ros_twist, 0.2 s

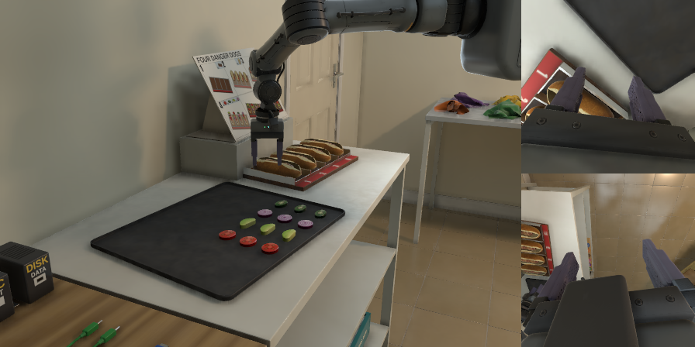R 391 -159 523, 0 0 -100, -50 -87 0, 94. L 300 598 99, 0 0 -100, 28 96 0, 62. Base. Camera -1037 1004 529, 91 -26 -32, -28 -96 0

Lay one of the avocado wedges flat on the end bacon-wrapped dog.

right_twist: {linear: {x: 0.000, y: 0.000, z: 0.000}, angular: {x: 0.00, y: 0.00, z: 0.00}}
right_gripper: {position: 0.094}
left_twist: {linear: {x: -0.149, y: 0.088, z: -0.004}, angular: {x: 0.00, y: 0.01, z: -1.48}}
left_gripper: {position: 0.062}
cmd_vel: {linear: {x: 0.000, y: 0.000}, angular: {z: 0.00}}
